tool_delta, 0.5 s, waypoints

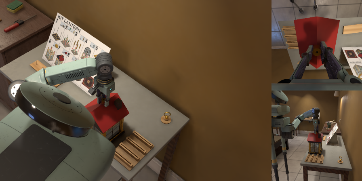R -43 1251 1011, 1 100 1, -72 0 69, 23. Base. Camera 1504, 6 75 65, 100 -8 0

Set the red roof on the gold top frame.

R500500500500500500513 B500500500
